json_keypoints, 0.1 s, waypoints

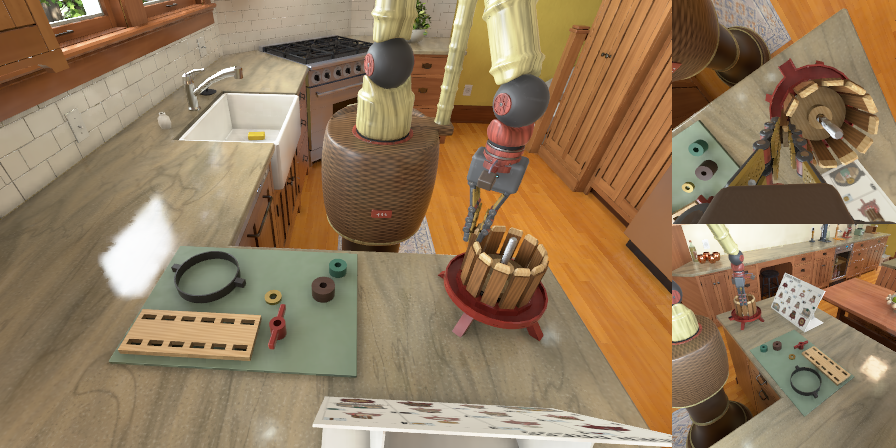R 456 168 192, 0 0 -100, 53 85 0, 10. Base. Camera 1028 -127 653, -79 -1 -62, -2 100 1
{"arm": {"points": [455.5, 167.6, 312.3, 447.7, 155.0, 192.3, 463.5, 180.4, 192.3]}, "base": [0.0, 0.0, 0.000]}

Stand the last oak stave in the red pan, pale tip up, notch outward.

{"arm": {"points": [456.9, 171.9, 308.3, 452.2, 163.2, 188.3, 462.9, 180.3, 188.3]}, "base": [-0.3, -0.2, 0.000]}
